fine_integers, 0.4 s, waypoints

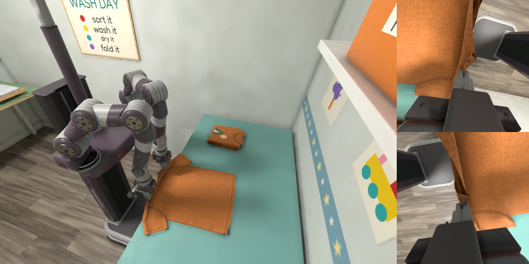R 273 -121 819, -1 0 -100, 100 4 -1, 4. L 262 77 822, -1 1 -100, -100 -5 1, 3. Base. Camera 682 -543 1662, -24 74 -63, 95 31 0
27327,-12140,81894,-21709,-22699,110,444,26214,7655,82176,-22763,21646,134,264,0,0,0

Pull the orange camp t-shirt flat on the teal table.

26744,-12452,80228,-21636,-22736,-63,4322,24970,7358,80427,-22764,21683,46,4294,32,2,0
